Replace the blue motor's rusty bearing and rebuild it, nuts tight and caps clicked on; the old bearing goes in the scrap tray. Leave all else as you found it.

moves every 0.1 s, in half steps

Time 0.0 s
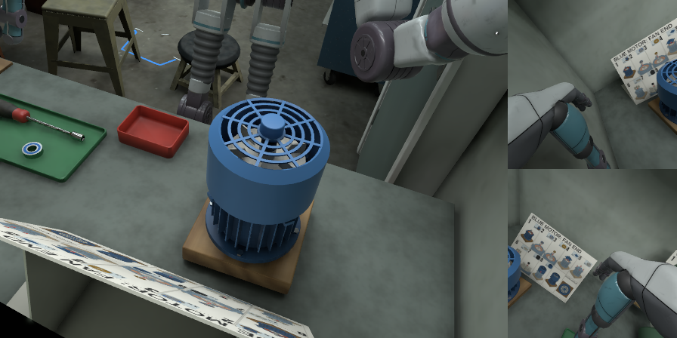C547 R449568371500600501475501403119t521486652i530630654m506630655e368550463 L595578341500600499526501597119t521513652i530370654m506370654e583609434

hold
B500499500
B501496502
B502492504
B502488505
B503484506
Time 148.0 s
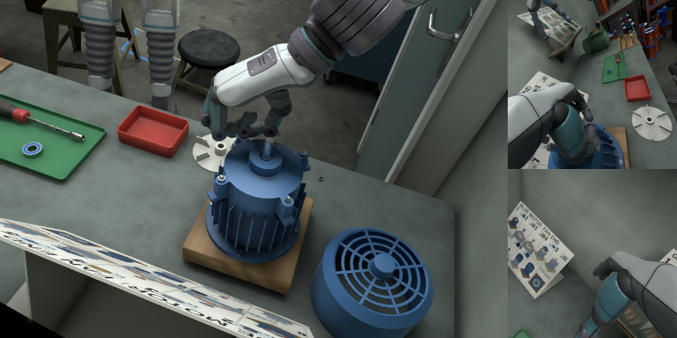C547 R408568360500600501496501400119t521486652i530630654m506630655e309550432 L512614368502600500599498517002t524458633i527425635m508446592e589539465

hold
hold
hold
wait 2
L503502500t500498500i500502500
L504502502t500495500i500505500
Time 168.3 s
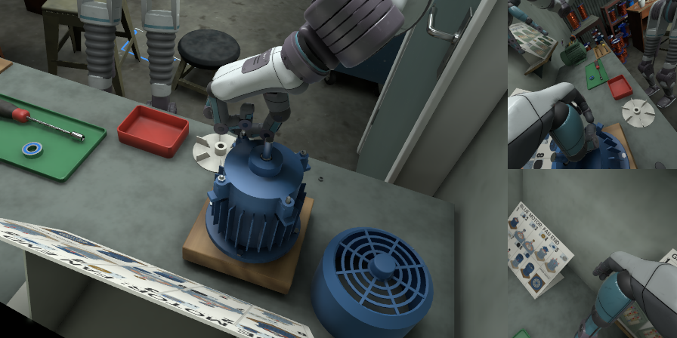C547 R408568360500600501496501400119t521486652i530630654m506630655e309550432 L513613369505600500600495496000t524454633i528429636m509446580e580563462

L507502500497400510500m500499498
L506502501496406508500
L506502501496416508500
L506502501493424507500
L504502502492428506500e525484551
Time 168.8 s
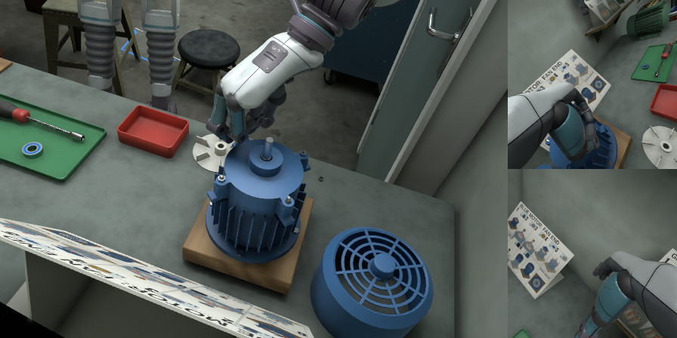C547 R408568360500600501496501400119t521486652i530630654m506630655e309550432 L513613369499600499572501569000t525453632i528429636m509445579e592556480

L501502502494430505500e510516545
L501502502495432504500e495550538
L500502503494430502500e481578531
L500502503494426502500e471586521
L500502503494422499500
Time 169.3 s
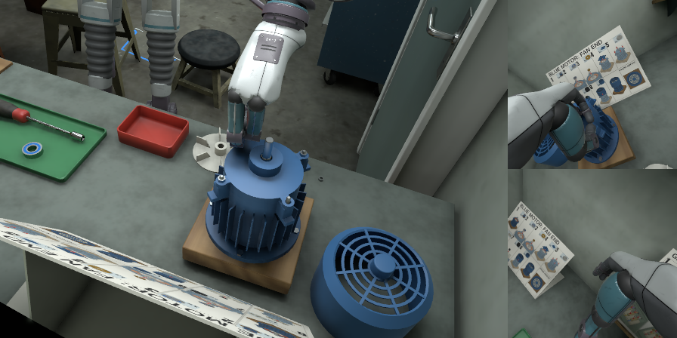C547 R408568360500600501496501400119t521486652i530630654m506630655e309551432 L513613369498600494514507599000t524453632i528429636m509445579e590569489

L500502503496432498500
L498502501496450498500
L500502500499470498500
hold
L501502502
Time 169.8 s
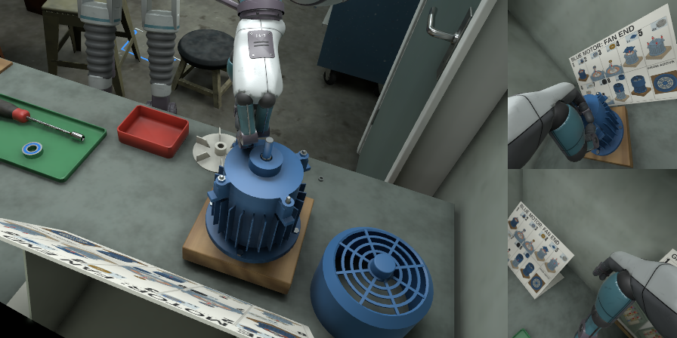C547 R408568360500600501496501400119t521486652i530630654m506630655e309550432 L513613369501600492482508598000t524453632i528429636m509445579e583580486

hold
Lt501494498m500499500
Lt500497499i500504498
Lt500501500i500499500m500501500
Lm500501500
Li500499500
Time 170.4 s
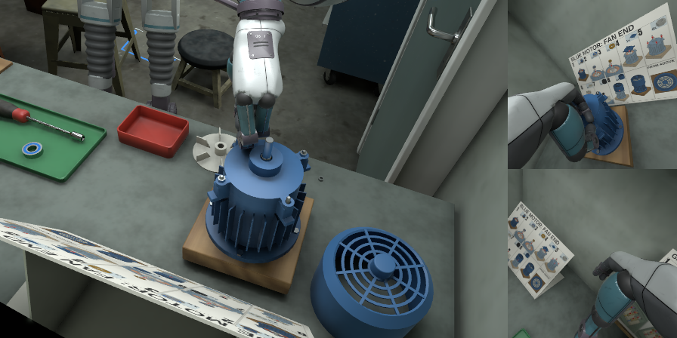C547 R408568360500600501496501400119t521486652i530630654m506630655e309550432 L513613369501600492482508598000t524454632i528428636m509445579e583580486

Lt500502500i500499500
Lt500503500i500498500
Lt500502500i500497500
Li500498500m500500501
L500500500500504500500m500501507
L500500500500512500500t500501501i499501500m500501510
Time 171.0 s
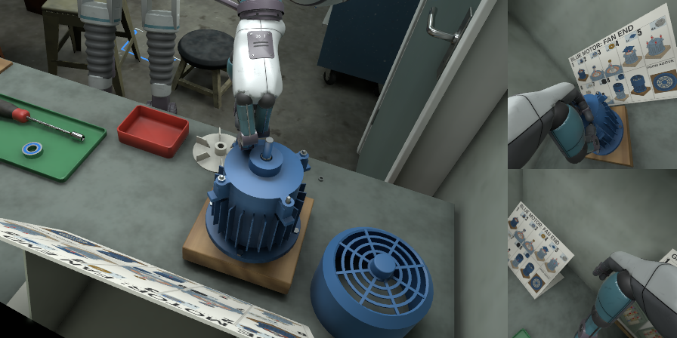C547 R408568360500600501496501400119t521486652i530630654m506630655e309550432 L513613369501600492484508598001t524456632i528425636m509446581e583580487

L502498499502536499500m500500510
L503494498503564500500m500499507
L503492498504578502500
L503492498504578502500m500500502
L502496496504574502500
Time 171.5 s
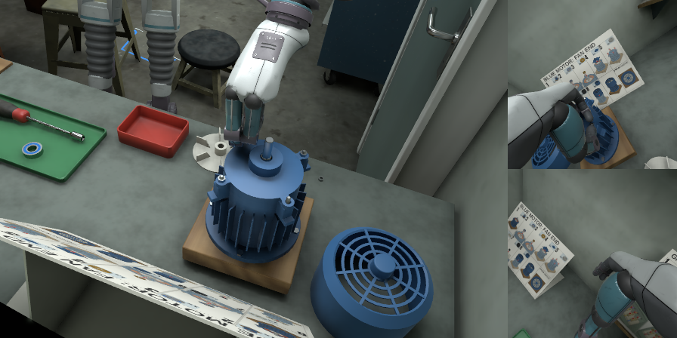C547 R408568360500600501496501400119t521486652i530630654m506630655e309550432 L513612369500600495538505592001t524457633i527426636m509446592e591567489

L501498494506572501500m500500501
L499498496506574501500i500500499
L498498497504576499500
L499500498505578496500
L497500500505586494500
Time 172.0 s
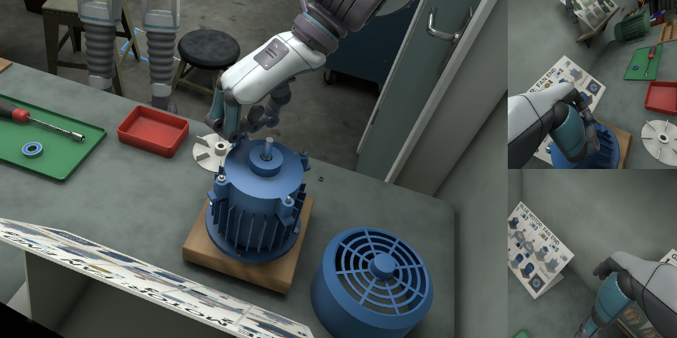C547 R408568360500600501496501400119t521486652i530630654m506630655e309550432 L513612369501600499588500547001t524457633i527426635m509446593e587567479

L496498498505596494500
L495500496505596494500
L496502498503590493500
L496504501503574493500
L497504502501552494500
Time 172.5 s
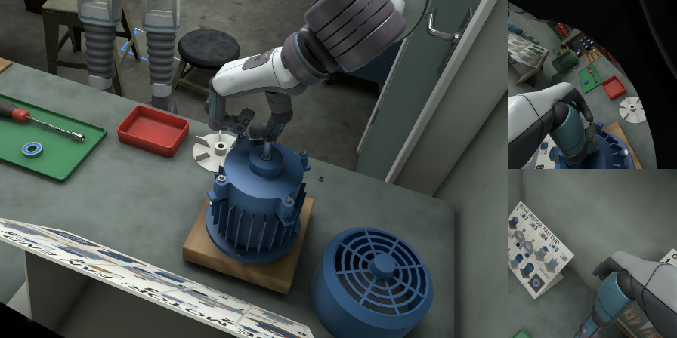C547 R408568360500600501496501400119t521486652i530630654m506630655e309550432 L513613368505600497595494468001t524457633i527426635m509446593e574571459

L498502501502530496500
L498500501502514499500
L500500500502504499500
hold
hold
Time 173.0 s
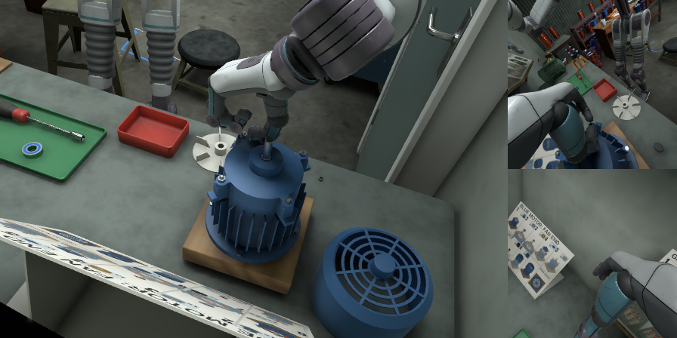C547 R408568360500600501496501400119t521486652i530630654m506630655e309550432 L513613369506600497589493455001t524457633i527426635m509446593e572571455

Lt500496500i500503500
Lt500495500i500504500
Li500504500
Lt500496500i500500501
Lt500501499i500501499
Lt501498498i501504498m500500498
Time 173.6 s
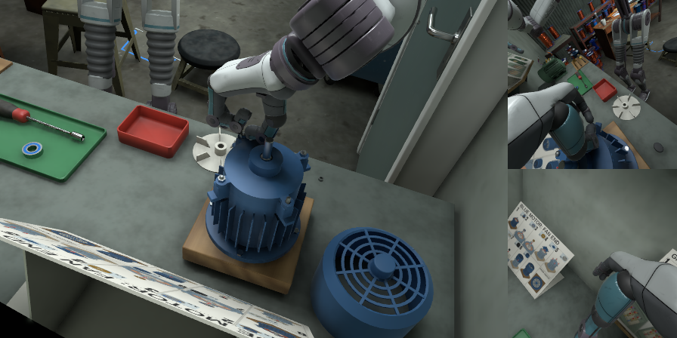C547 R408568360500600501496501400119t521486652i530630654m506630655e309550432 L513613369506600497589493455000t524453633i527428636m509446593e572571455

Lt501495496i501507496m500501496
Lt501493496i501508496
Lm500500496
Lm500500496
L502500499500496500500m500500496
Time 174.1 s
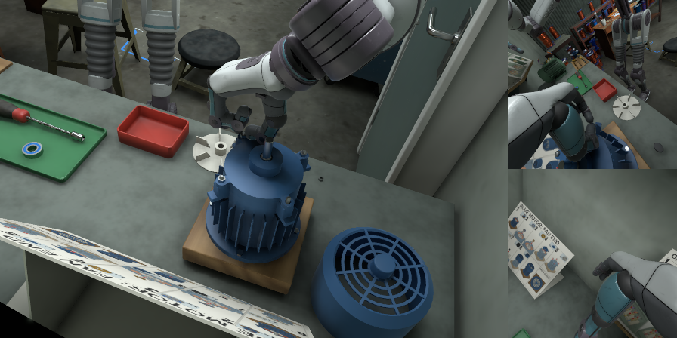C547 R408568360500600501496501400119t521486652i530630654m506630655e309550432 L513613369506600497589493455000t524454633i527428635m509446586e572571455

L502500499500488500500m500500496
L502500499500462503500
L503500498501428504500m500500496
L504500499500406507500e553492580
L506500501499398508500
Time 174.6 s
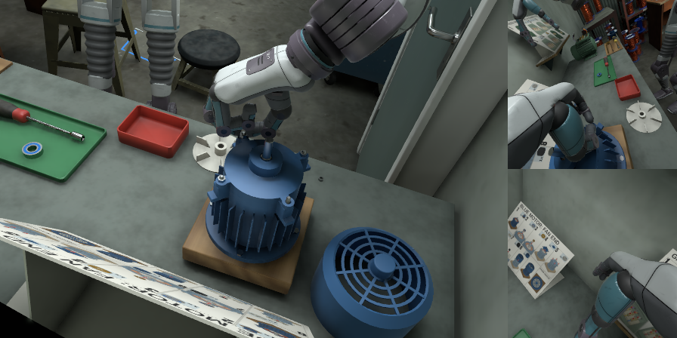C547 R408568360500600501496501400119t521486652i530630654m506630655e309550432 L513613369504600501599496511000t524453633i527428635m509446581e579571466

L506500501496400508500m500499498
L506502501495410506500
L503502500493420507500
L503502500493424507500e528486559
L501502502494424505500e505530551
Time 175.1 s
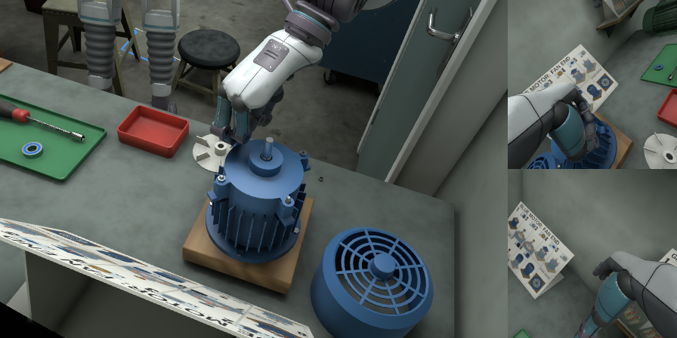C547 R408568360500600501496501400119t521486652i530630654m506630655e309550432 L513613369498600498562503579000t524453632i527428636m509445579e590566485

L500502503492422503500e473586544
L500502503494420502500e456604534
L500502503496418501500
L500502503494424499500
L498502501496440498500
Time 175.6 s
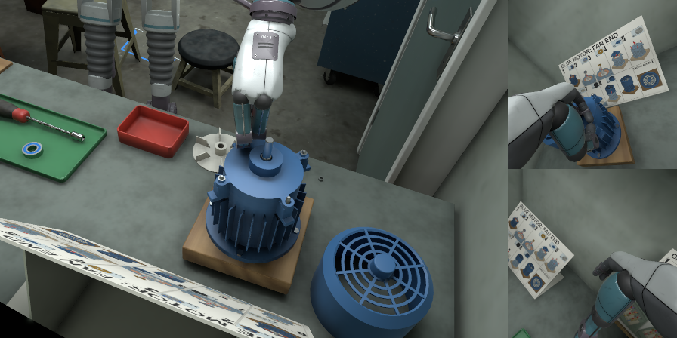C547 R408568360500600501496501400119t521486652i530630654m506630655e309550432 L513613369500600492495508600000t524453632i527428636m509445579e580587491

L498502501499460498500
L498502501499480498500
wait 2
Lt501494498m500499499
Lt501497499i501504498
Lt500501500i500499500m500501500
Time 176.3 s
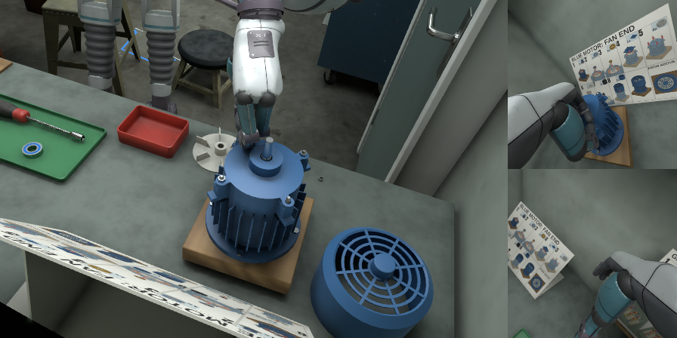C547 R408568360500600501496501400119t521486652i530630654m506630655e309550432 L513613369501600491482509598000t524453632i527428636m509444578e575592489

Lm500501501
Li500499500
Lt500502500i500499500
Lt500502500i500498500
hold
Lt500501500m500500503
L502500499502506499500t500502501m500500507
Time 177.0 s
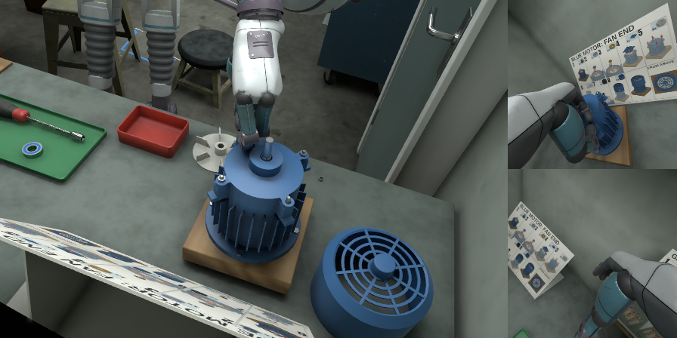C547 R408568360500600501496501400119t521486652i530630654m506630655e309550432 L513613369501600491482509598000t524456632i527425636m509445580e575592489

L502500499502514499500m500500507
L502496499503538500500m500500508
L502494499504568502500m500500507
L503490498504584502500
L503494498504584502500e544424493
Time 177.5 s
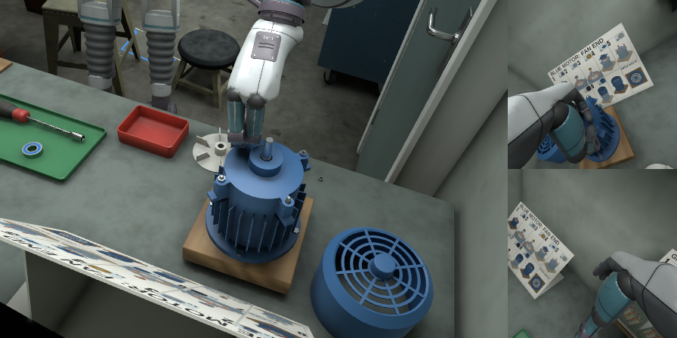C547 R408568360500600500496500400119t521486652i530630654m506630655e309550432 L513612369500600495527505596001t524457633i527425636m509446592e584580490

L502496496504580502500i500501500
L502498496506580501500
L499498496506582501500
L498500497506582498500m500500501
L496500498506588495500
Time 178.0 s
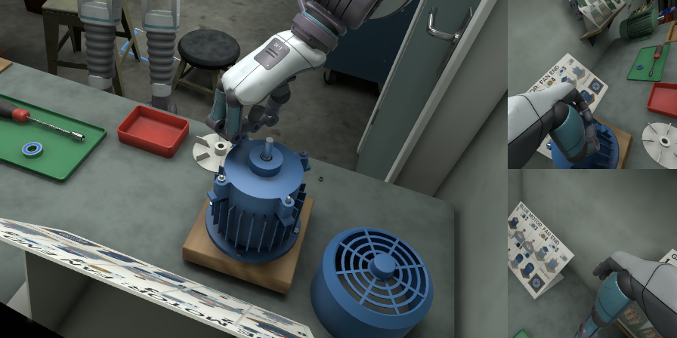C547 R408568360500600501496501400119t521486652i530630654m506630655e309550432 L513612369500600499586500552001t524457633i527426636m509446592e585573480

L496498498505600494500
L496500498503602493500
L494502499503592493500e455490414
L496504501503576493500
L498502501501556494500
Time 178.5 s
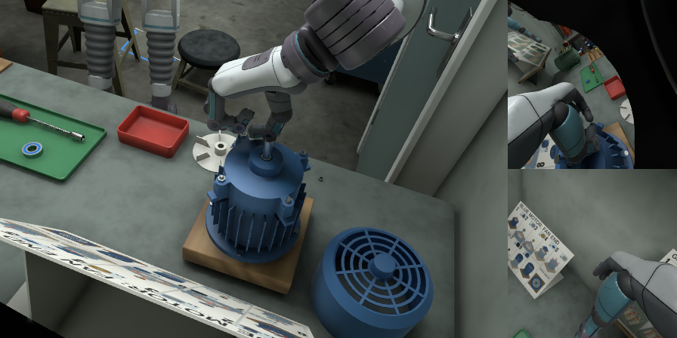C547 R408568360500600501496501400119t521486652i530630654m506630655e309550432 L513613368505600497595494471001t524457633i527426636m509446593e573573459

L500504503502536496500
L501502502503518498500
hold
hold
hold
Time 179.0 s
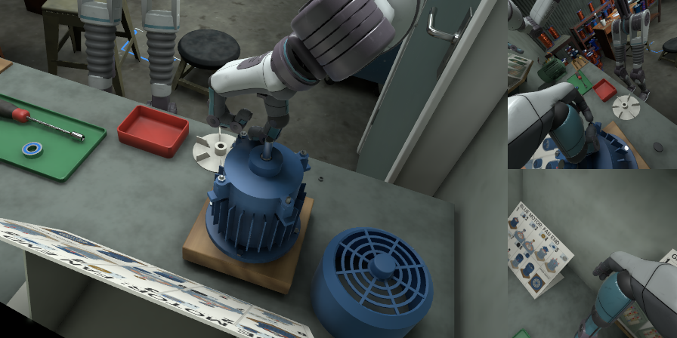C547 R408568360500600501496501400119t521486652i530630654m506630655e309550432 L513613369506600497589493455001t524457633i527426636m509446593e570573455

hold
Lt500499500i500502500
Lt500495500i500505500
Li500505500
Lt500496500i500501499
Lt500496500i500500499
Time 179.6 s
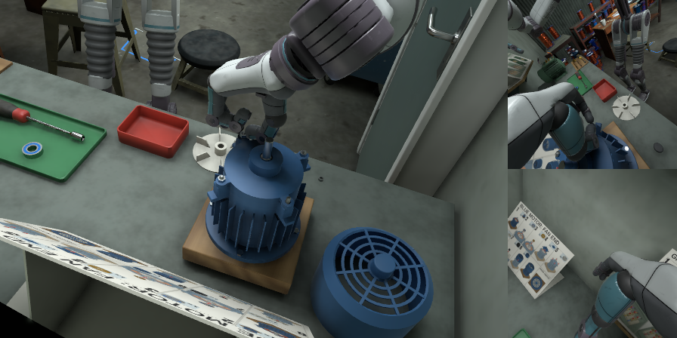C547 R408568360500600501496501400119t521486652i530630654m506630655e309550432 L513613369506600497589493455000t524453634i527428636m509446593e570573455

Lt501499499i501504498m500500499
Lt501496497i501508497m500501496
Lt501494495i502511495
Lt501493496m500500496
L502500499m500500496
